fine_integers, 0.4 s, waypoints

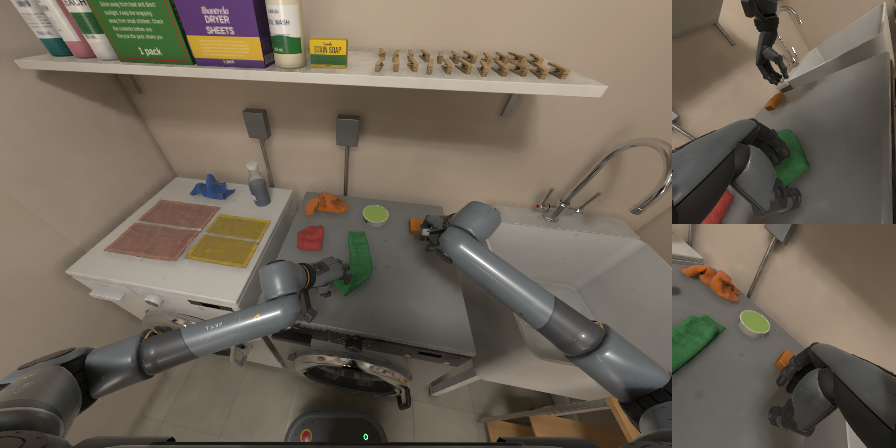R 559 -273 958, 0 1 -100, 100 -8 0, 28, tips 17 24 124, 26 69 125, 6 69 125, -15 69 121. L 452 0 893, 13 -15 -98, -64 75 -20, 43, tips 17 -17 123, 26 -77 125, 6 -77 125, -15 -77 121. Base. Head 0 46. Camera 131 0 1478, 70 0 -72, 0 -100 0
55941,-27303,95762,-23004,-21322,-172,2843,1709,2414,12354,2550,6885,12484,560,6931,12462,-1458,6922,12073,45181,35,89327,-10598,28734,-2905,4312,1653,-1713,12326,2624,-7664,12477,560,-7684,12465,-1529,-7717,12097,0,0,0,11,7985

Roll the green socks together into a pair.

55946,-27312,95768,-23005,-21325,-174,2829,1721,2424,12355,2539,6867,12480,560,6876,12480,-1506,6962,12138,46449,-1419,87571,-10549,28633,-3294,4309,1663,-1705,12327,2668,-7665,12476,560,-7690,12461,-1570,-7662,12095,-4,1,-1,9,7986
